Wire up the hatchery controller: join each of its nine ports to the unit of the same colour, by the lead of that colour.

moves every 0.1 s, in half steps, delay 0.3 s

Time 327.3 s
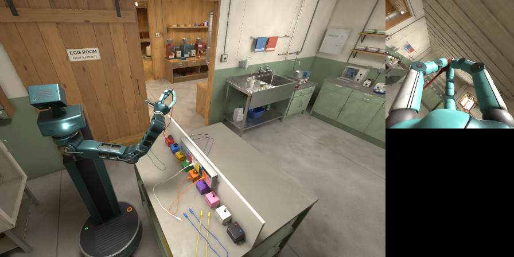C534 R471603498543441568557460428009t500485652i508505650m488507652e415682447

R491512498500498500500m502496499
R484518494500496500500m502496498
R469528487500494500500m502496498
R453538481501490498500m502496498
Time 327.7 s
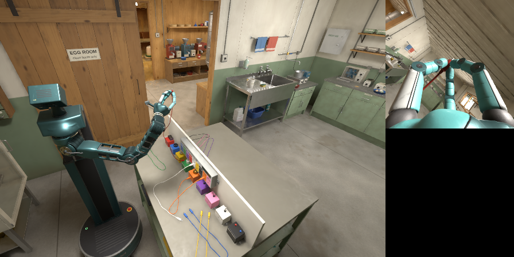C534 R470605498543441568558460429009t500485652i508505650m488507652e415684447

R440546478501486498500m502496498
R433550474500486500500m502496499
R428554473500484500500m502496499
R428554473500484500500m502496499
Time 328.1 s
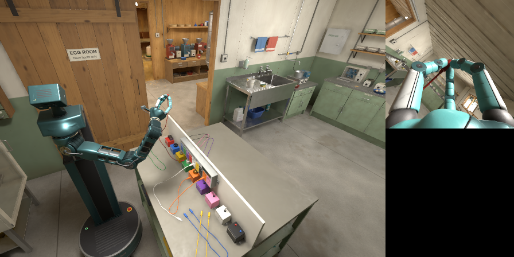C534 R461613494538440570562460433009t500485652i508505650m488507652e412694444

R430554474498484499500t500503499m502496498
R430556474498486499500t500504499i499499500m503495498
R431558483501488498500m504495497
R433558490501490498500m504495497
